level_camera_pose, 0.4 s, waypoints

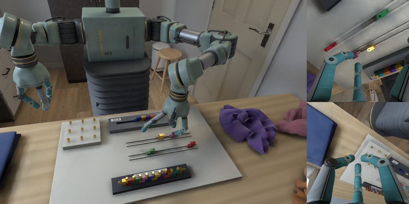R -344 420 497, 0 100 0, 97 0 25, 18, tips 0 -17 146, 14 9 146, -14 9 146. L 103 521 507, 0 100 0, -97 0 -24, 86, tips 0 111 126, 18 -10 146, -18 -10 147. Base. Camera 584, 4 62 79, 100 -6 0
R414605374500600500597500525018t500500500i500500500m500500500 L526630377500600500403500476086t500500500i500500500m500500500 B500500500

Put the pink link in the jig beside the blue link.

L526637377500600500403500476086t500501499i501500500
